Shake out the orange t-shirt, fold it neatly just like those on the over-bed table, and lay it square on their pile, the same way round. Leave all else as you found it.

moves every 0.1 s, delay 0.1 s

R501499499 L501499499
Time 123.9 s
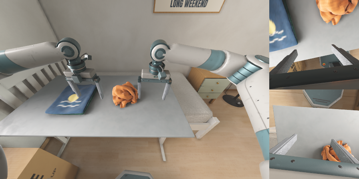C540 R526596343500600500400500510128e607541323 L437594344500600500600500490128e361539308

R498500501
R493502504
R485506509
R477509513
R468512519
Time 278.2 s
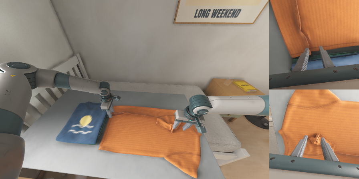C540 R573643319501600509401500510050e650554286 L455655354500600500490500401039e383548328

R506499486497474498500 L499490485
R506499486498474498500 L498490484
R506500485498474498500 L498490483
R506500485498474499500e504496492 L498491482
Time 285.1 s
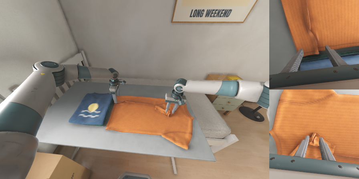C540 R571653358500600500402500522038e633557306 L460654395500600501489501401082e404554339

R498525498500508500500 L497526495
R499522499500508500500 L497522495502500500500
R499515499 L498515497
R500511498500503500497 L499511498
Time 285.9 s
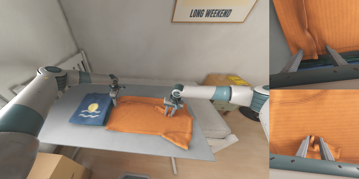C540 R571663357500600499405500531035e631563307 L459665394500600503489503401085e404559339

L500501500
R499500499500500500493 L500500500500500500507
L500501501
R500499499500500500492 L500501501500500500504
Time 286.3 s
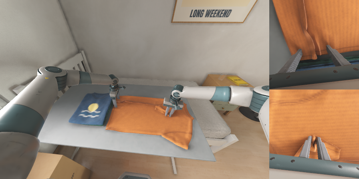C540 R571664357500600500405500531021e631563307 L459665395500600503489503401092e404559339

R500499499 L500500502
R500499499500500500495 L500500502501500500503
hold
R500499500500500500495 L500501502501500500504
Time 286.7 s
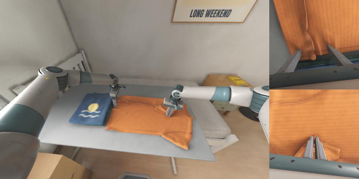C540 R571663357500600500405500531007e631563307 L460665395500600503489503401099e405559339

L499501503
hold
L499501502
hold
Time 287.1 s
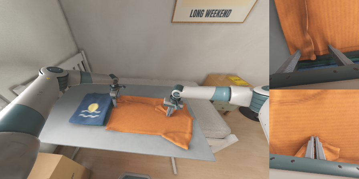C540 R571663358500600500405500531004e631563307 L459665396500600503489503401103e405560339

hold
hold
R500497498501501500500 L500497499
R501495497502502499500 L500493499
R501492494504504499500 L500487499
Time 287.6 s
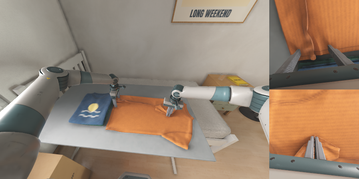C540 R571663357500600501405500532004e632563306 L459664396500600503489503401103e405559339

R502491491505506500500 L500481499500500500497
R503492488505509500500 L499478497
R504496487505510500500e510497491 L499478494500500500491
R503499486505510500500 L499480489
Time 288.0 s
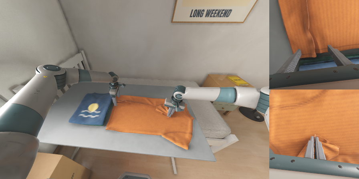C540 R571661355501600506408498539004e635562304 L459659396500600503489503401094e403556339

R503502486504510500500 L499482486500500500496
R502503488503509501500 L499486486
R502504489502507501500 L499490487
L499494491
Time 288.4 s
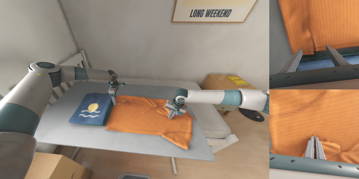C540 R572662351501600510412496548004e638562301 L459654392500600504489504401090e400553337

hold
R500500498500501500500
hold
hold
R499499500500500500510 L505498499e506498502
